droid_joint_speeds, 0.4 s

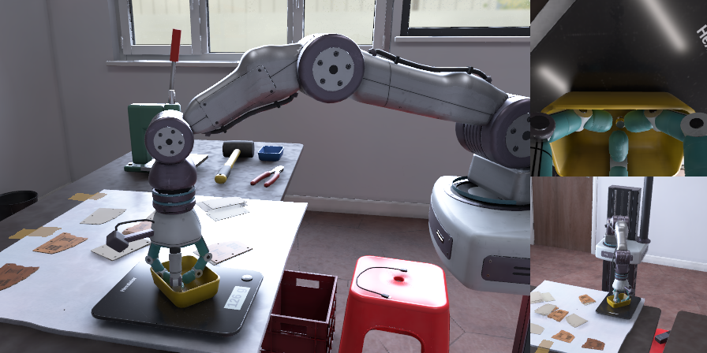R joints -20 65 56 59 92, 525 169 29, 1 0 -100, 31 -95 0, 11, tips 0 -13 111, 11 6 111, -10 6 110. Torso joints 556. Camera 280 730 389, 19 -93 -30, -98 -20 0

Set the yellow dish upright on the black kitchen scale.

[0.00, -0.03, -0.01, 0.04, 0.00, 0.88, 0.000, 0.000, 0.000, 0.003, 0.002, 0.002, -0.002, 0.003, 0.003, 0.000]
